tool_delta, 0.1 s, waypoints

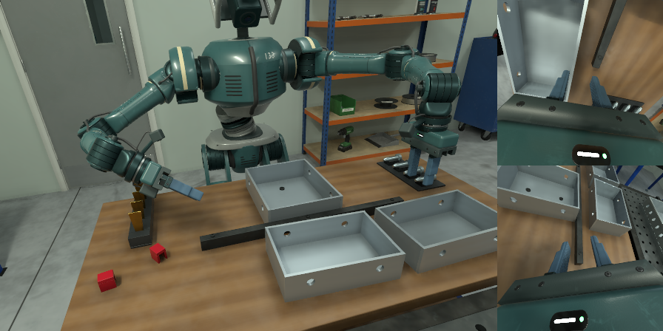R -141 359 593, 84 54 2, 32 -48 -82, 40. L 394 368 649, 0 100 -1, -27 0 96, 40. Base. Camera 489, -2 44 90, 100 5 0

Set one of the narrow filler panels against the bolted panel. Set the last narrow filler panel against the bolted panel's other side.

R549537615524507523500 L499500500500500501500 B500500500
